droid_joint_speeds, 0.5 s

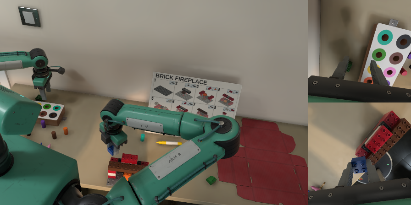R joints 108 37 -109 129 -84 75 -66, 415 -114 139, 0 0 -100, -41 -91 0, 30. L joints 88 58 -95 97 88 -84 -31, 600 356 83, 0 0 -100, -95 -33 0, 50. Torso joints 565. Base. Camera -157 -418 1012, 70 20 -68, 37 -92 11

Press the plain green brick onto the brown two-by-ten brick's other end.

[0.10, 0.38, -0.09, 0.09, 0.02, 0.05, 0.42, 1.00, -0.02, 0.09, -0.05, -0.22, 0.02, 0.08, -0.67, 0.54, 0.002, 0.000, 0.000, 0.000]
